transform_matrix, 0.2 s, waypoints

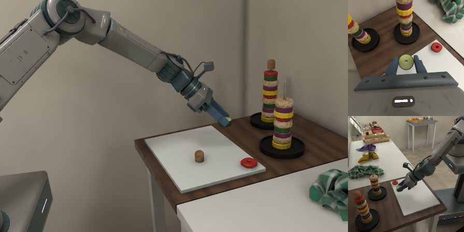R 657 395 96, 67 -22 -71, -31 -95 0, 42. Camera 394 -552 494, 11 93 -36, 99 -14 -6
matrix: 0.672 -0.307 0.674 0.657 -0.214 -0.952 -0.220 0.395 0.709 0.004 -0.705 0.096; gripper: 0.042

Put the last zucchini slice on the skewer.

matrix: 0.691 -0.213 0.691 0.677 -0.144 -0.977 -0.157 0.379 0.708 0.009 -0.706 0.142; gripper: 0.041
